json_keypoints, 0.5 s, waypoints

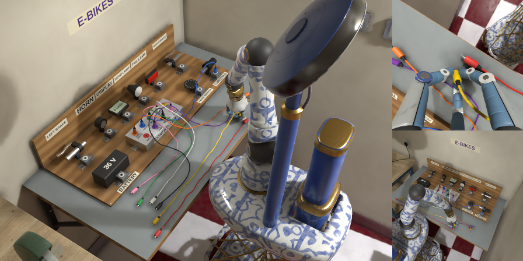R 295 -282 20, 0 -27 -96, 1 96 -27, 9, tips 0 -16 146, 9 6 145, -9 6 145. Base. Camera -315 997 1387, 38 -58 -72, -84 -54 -1
{"arm": {"points": [295.5, -248.9, 135.3, 295.1, -295.7, 23.9, 295.5, -267.6, 15.9], "thumb": [0.0, -16.3, 146.0], "index": [8.8, 5.7, 144.9], "middle": [-9.4, 5.7, 145.2]}, "base": [0.0, 0.0, 0.000]}

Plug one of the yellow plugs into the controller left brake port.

{"arm": {"points": [295.3, -248.8, 143.0, 295.1, -291.2, 30.3, 295.3, -271.9, 24.8], "thumb": [0.0, -8.4, 141.9], "index": [0.8, -0.3, 139.9], "middle": [-0.2, 0.2, 139.7]}}
